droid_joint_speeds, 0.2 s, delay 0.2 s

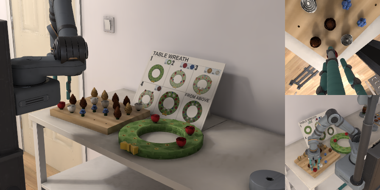R joints 38 -101 38 112 -9 35 55, 341 217 89, 0 -1 -100, 0 -100 1, 49. Torso joints 786. Camera -645 -1271 649, 68 67 -30, 70 -71 1

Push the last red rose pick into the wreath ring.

[0.04, -0.05, 0.14, 0.01, 0.01, -0.21, 0.11, 0.76, 0.000]
